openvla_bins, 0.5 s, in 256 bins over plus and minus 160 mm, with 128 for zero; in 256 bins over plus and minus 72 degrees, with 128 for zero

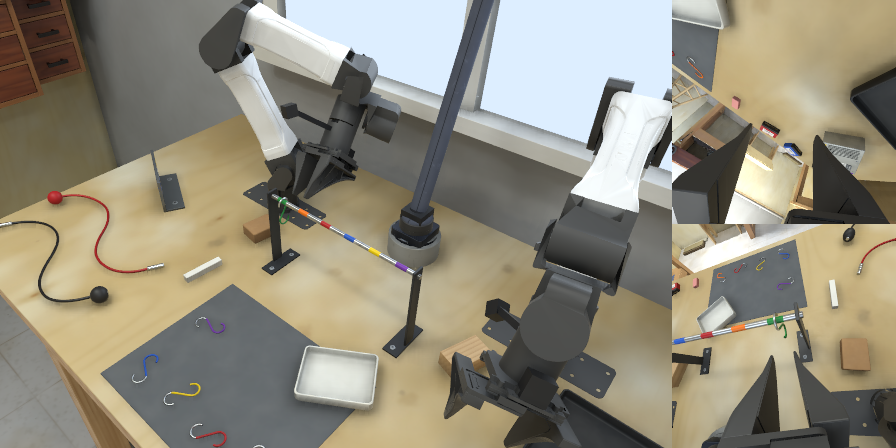R -60 -59 942, -35 94 -4, -78 -27 56, 24. L 170 236 625, -40 89 21, 91 41 -4, 75. Camera 1516, 1 -79 -61

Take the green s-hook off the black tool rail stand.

126 138 135 131 104 138 82 128 128 128 128 128 128 255
